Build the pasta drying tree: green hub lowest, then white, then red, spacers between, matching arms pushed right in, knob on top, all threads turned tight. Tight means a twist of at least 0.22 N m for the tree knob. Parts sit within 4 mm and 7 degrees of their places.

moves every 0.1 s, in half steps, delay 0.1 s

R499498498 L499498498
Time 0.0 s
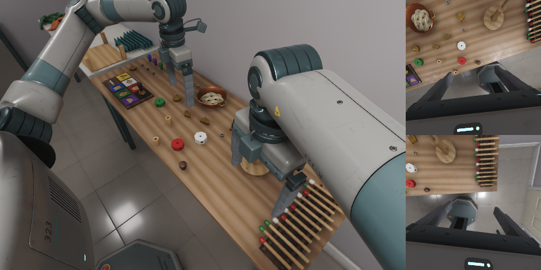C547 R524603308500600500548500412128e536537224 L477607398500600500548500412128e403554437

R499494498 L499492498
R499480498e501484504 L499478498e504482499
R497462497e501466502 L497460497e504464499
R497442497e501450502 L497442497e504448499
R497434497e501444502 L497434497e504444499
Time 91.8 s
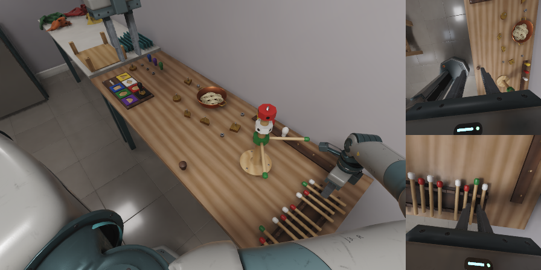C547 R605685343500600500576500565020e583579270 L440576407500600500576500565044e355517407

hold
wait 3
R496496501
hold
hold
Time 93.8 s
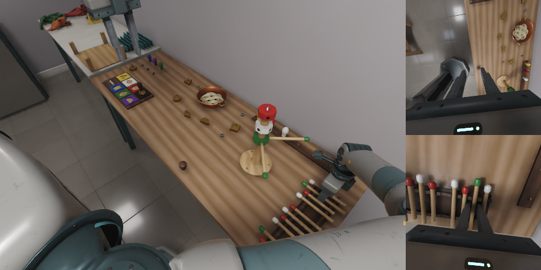C547 R605694343500600500576500565011e581584273 L440576407500600500576500565044e355517407

hold
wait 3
R497478499
R494456500
R477424506
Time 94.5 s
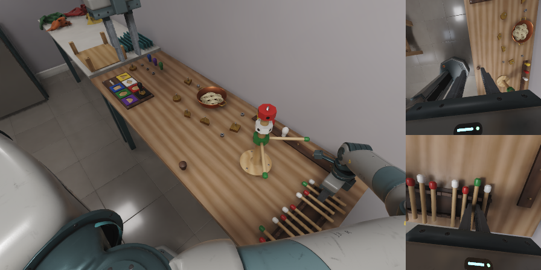C547 R605692343500600500576500565011e582583272 L440576407500600500576500565044e355517407

R455400512
R426380520e507436485
R405368526e505428492
R389366529e501428504
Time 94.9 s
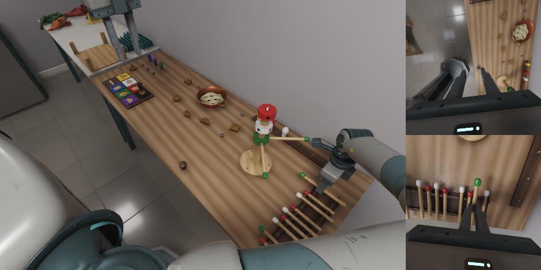C547 R595675346501600500576499565011e583573268 L440576406500600500576500565044e355517407

R378368533499498503500
R369376537499496503500
R362388541499492503500
R353402547500486500500
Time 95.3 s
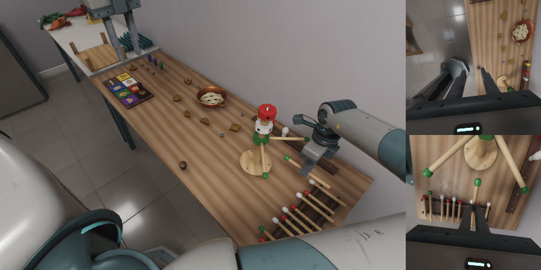C547 R575655352500600500575499566011e583563270 L440576407500600500576500565044e355517407

R346418551500480500500e479454578
R339438556500472500500e472458593
R334454560499466503500
R334474564499460503500
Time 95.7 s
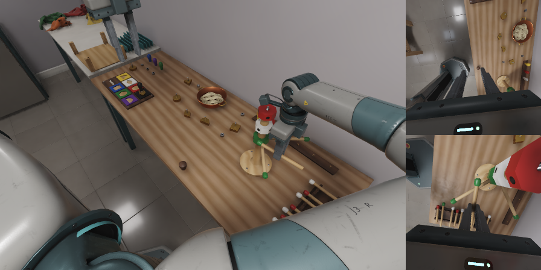C547 R547643362501600500563499577011e579556283 L440576407500600500576500565044e355517407

R333490569499456503500
R336506576500452500500
R344518582500448500500e429510638
R372532587501446502500e424522632
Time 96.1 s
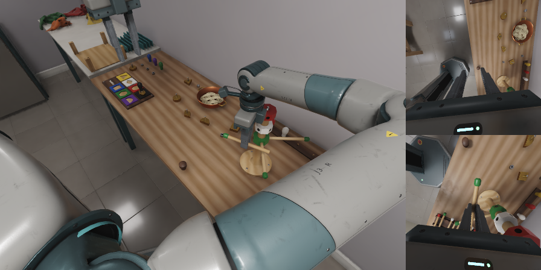C547 R524644373501600499544500590011e570555305 L440576407500600500576500565044e355517407

R407546589501444502500
R455560582503448501500
R498564571503454501500
R530552547503468501500
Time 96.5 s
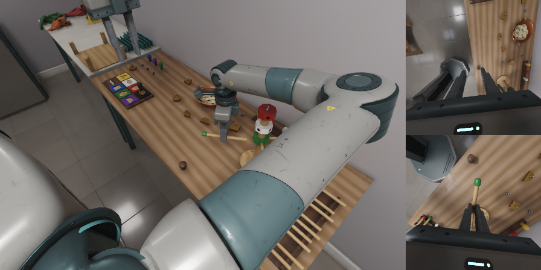C547 R513652387500600499516501599011e560561320 L440576407500600500576500565044e355517407

R543536525
R537518508
hold
hold
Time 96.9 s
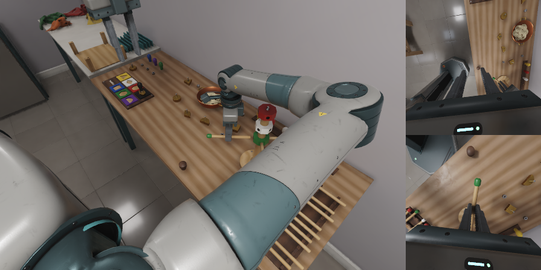C547 R519657390500600500508500600011e560565320 L440576407500600500576500565044e355517407

hold
hold
hold
hold
hold
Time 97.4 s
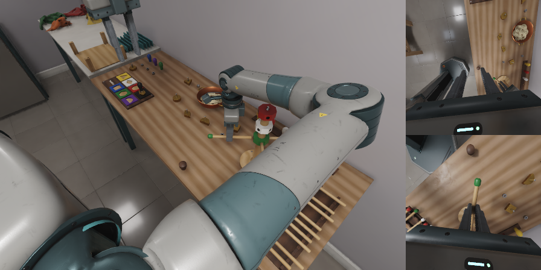C547 R519657390500600500508500600011e560565320 L440576407500600500576500565044e355517407

R501498496
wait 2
R505498496
R508498497501500497500
R512498498
R514498497
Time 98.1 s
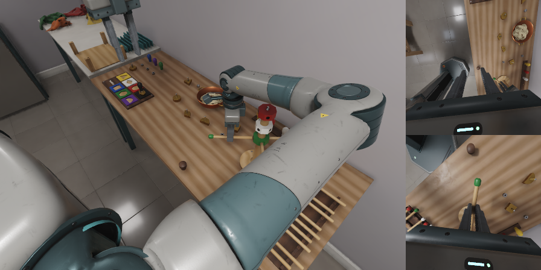C547 R520657390501600500508500600011e561565319 L440576407500600500576500565044e355517407

R519498495
R524498496
R530498494
R536498493500502500500
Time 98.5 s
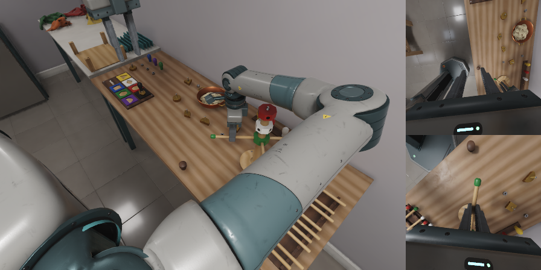C547 R522657390500600500508500600011e562565318 L439576407500600500576500565044e355517407

R538500495
R538500495
R532500495
hold
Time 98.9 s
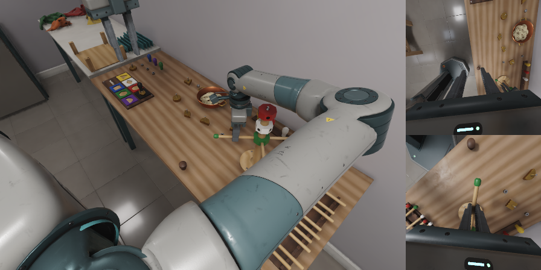C547 R526657390499600500508500600011e563565316 L440576407500600500576500565044e355517407

hold
hold
R509500495
R505498496501502496513
hold
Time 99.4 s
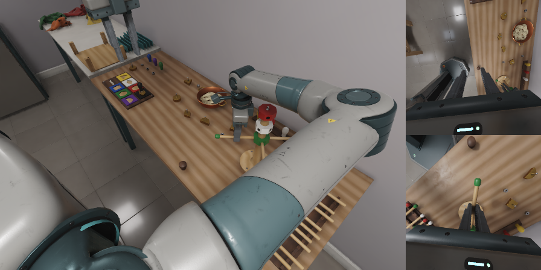C547 R526657390500600500508500600018e563565316 L440576407500600500576500565044e355517407

R501498496499500498500
hold
R495494498
R497478499
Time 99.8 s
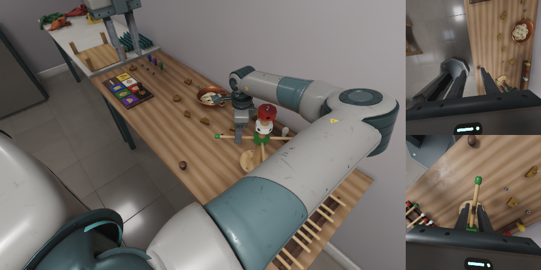C547 R527657389500600500508500600024e563565316 L440576407500600500576500565044e355517407

R499458496
R505436483500490500500
R511420464500476500500
R523420428500450500500e538454435
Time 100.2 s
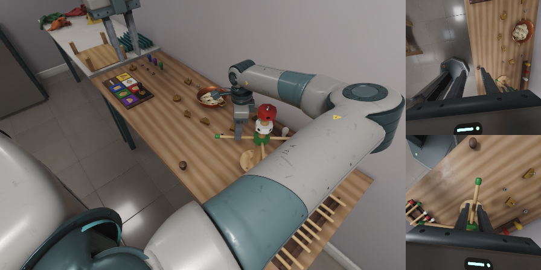C547 R527649388501600500504500600024e565560314 L440576407500600500576500565044e355517407

R532432393500426500500e553456404
R541454366500406500500
R545476352500396500500
R547498347498392501500
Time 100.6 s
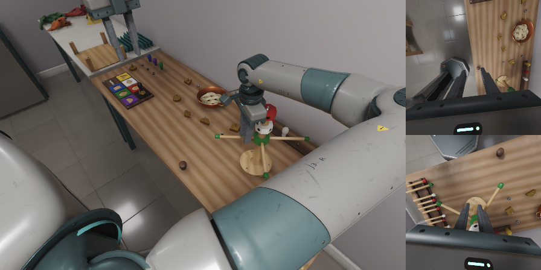C547 R534640366501600501452499588024e574554296 L440576407500600500576500565044e355517407

R547518347498390501496
R546536350498390501500e545528358
R544552350498390501500e536534357
R545564352498390501500e527538356
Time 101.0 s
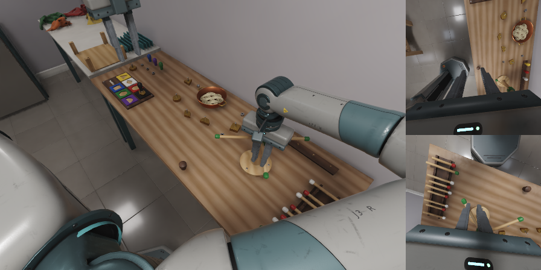C547 R541644345500600501414500551020e582558272 L440576407500600500576500565044e355517407

R543574353498390501500e516542362
R542582357498390501500
R541590360498390501500
R539600365498392501500
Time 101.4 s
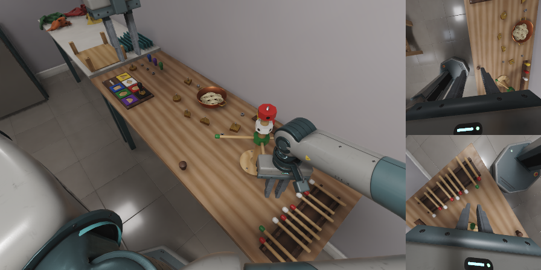C547 R548657322500600501400500492020e584565249 L440576407500600500576500565044e355517407

R537608372500396500500
R531614391500412500500e488538413
R525614415499430498500e492530448
R515596446499456498500
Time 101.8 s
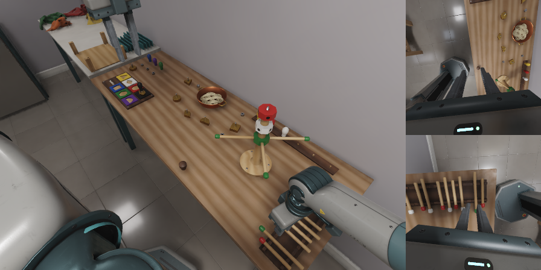C547 R554676304499600500417499444020e583572232 L440576406500600500576500565044e355517407

R505572473499476498500
R500542489500490500500
hold
hold
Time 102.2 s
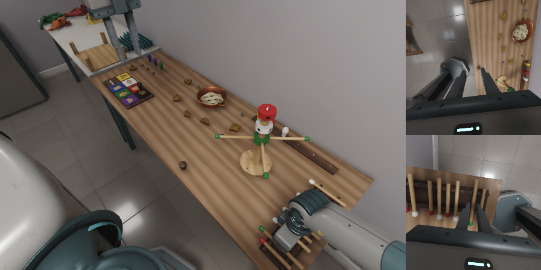C547 R555685301499600500424499436020e583575233 L440576407500600500576500565044e356517407

hold
hold
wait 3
R496498501
hold
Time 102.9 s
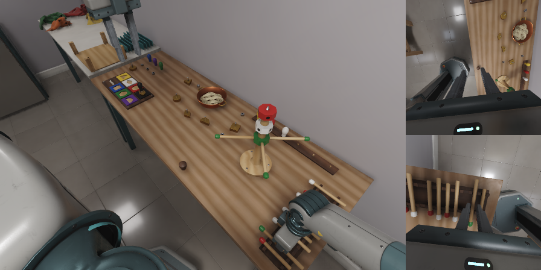C547 R555685301499600500424499436020e583575233 L440576407500600500576500565044e355517407

hold
R498498501
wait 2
R498508501
R498520501
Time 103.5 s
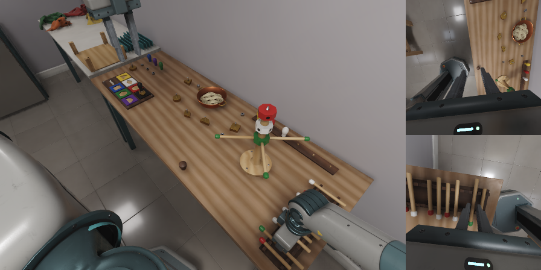C547 R555686301499600500424499436020e583575233 L440576407500600500576500565044e355517407

R498534501499500498500
R497542499
R497540499
R497532499
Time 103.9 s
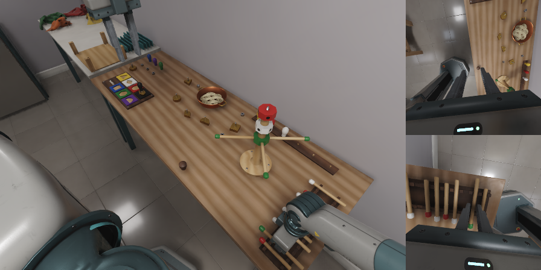C547 R555691301500600500423500436020e583578236 L440576407500600500576500565044e355517407

hold
hold
hold
R497498499500500500480
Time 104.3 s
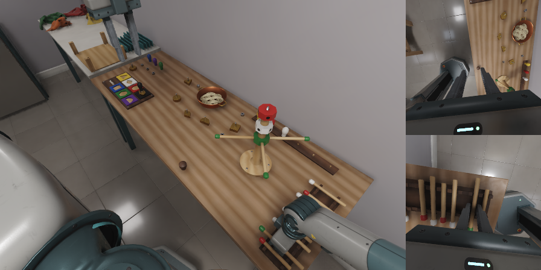C547 R555694301500600500424500436020e583579237 L440576406500600500576500565044e355517407

hold
hold
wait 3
R499480498
R501462502
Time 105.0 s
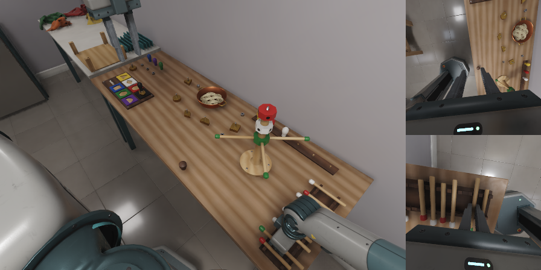C547 R555694301500600499424500436011e583579237 L440576407500600500576500565044e355517407

R507436521
R516418543500502500500e505464513
R530406578500504500500
R540402605500506500500
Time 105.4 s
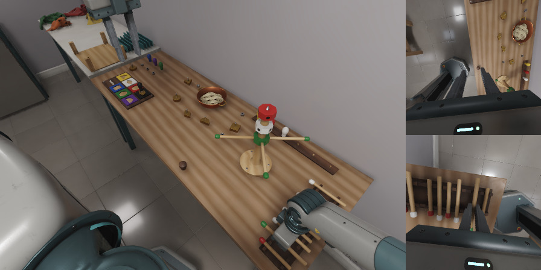C547 R557683307500600500423500436011e583574237 L440576406500600500576500565044e355517407

R547402624500508500500
R550406633500508500500e506458598 Le504502501
R550408639500508500500e503458607
R549412642501510497500e497460616
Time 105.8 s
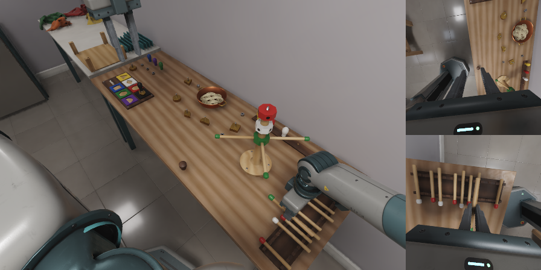C547 R564670325499600499421499439011e585567251 L440576407500600500576500565044e355517407

R546416645501512497500e491462622
R542420646501512497500
R537422650502514499500
R532426654502516499500
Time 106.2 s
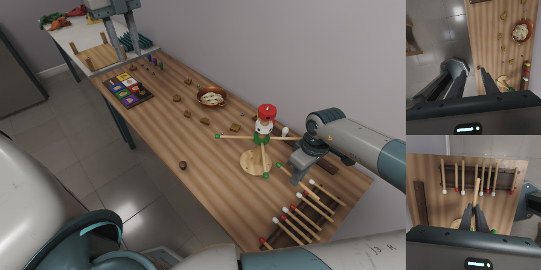C547 R572656348500600499417499444011e583562271 L440576407500600500576500565044e355517407

R525432657501520497500
R517438660501522497500
R508446663501526497500
R496456665501528497500
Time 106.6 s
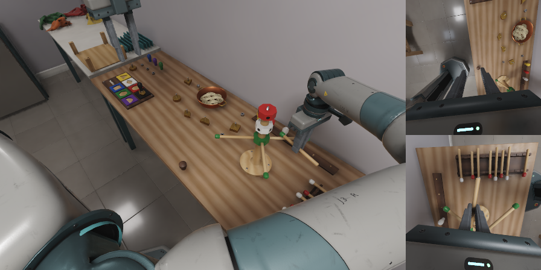C547 R576646374499600499411499454011e576559294 L440576407500600500576500565044e355517407

R479474665501534497500e405510672
R461492663501538497500e388524672
R441514655501542497500e371534668
R424534642501546497500e360554659
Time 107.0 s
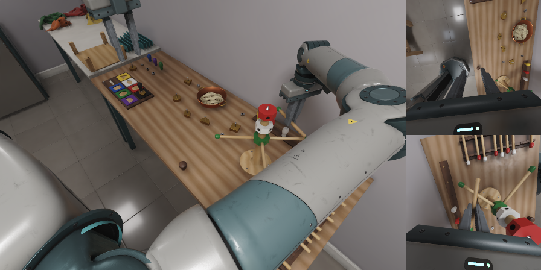C547 R572642404499600499403499474011e559562321 L440576407500600500576500565044e355517407

R410552622501548497500
R406562600501546497500
R415562560501540497500
R431556521501532497500
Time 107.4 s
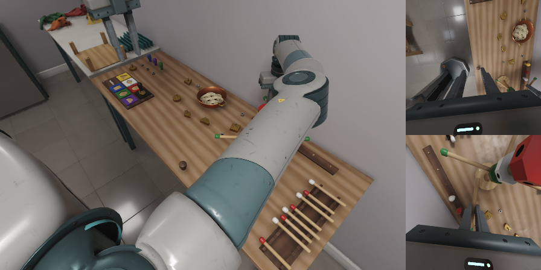C547 R557651422499600499400499499011e539571340 L440576407500600500576500565044e355517407

R456542484
R474528465502510499500
R490512465
R494504479
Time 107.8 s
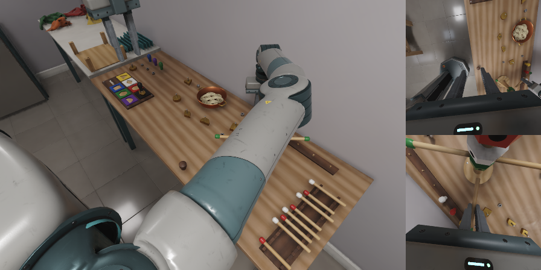C547 R552656420501600499400501508011e544571336 L440576407500600500576500565044e355517407

hold
hold
hold
hold
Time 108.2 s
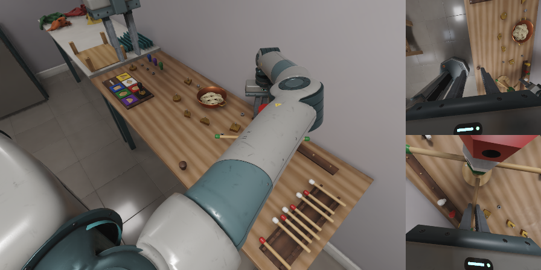C547 R551657419500600499400500508011e545571335 L440576407500600500576500565044e355517407

hold
hold
R502498493
R503498490
